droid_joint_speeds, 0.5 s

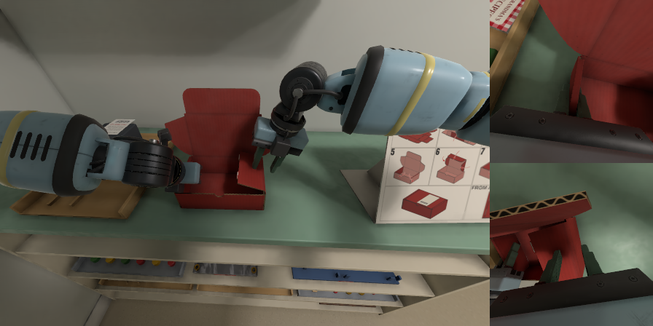R joints 140 23 -99 90 -72 73 -115, 552 -32 90, 8 25 -96, 1 -97 -25, 38. L joints 146 41 -120 122 55 -65 94, 563 182 27, 63 2 -77, 2 -100 -1, 9. Torso joints 329. Base. Camera 222 3 379, 76 4 -65, 5 -100 0

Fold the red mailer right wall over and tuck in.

[0.09, -0.17, -0.22, 0.12, -0.37, -0.06, 0.31, 0.65, 0.00, 0.00, 0.00, 0.00, 0.00, 0.00, 0.00, 1.00, 0.002, 0.000, 0.000, 0.000]
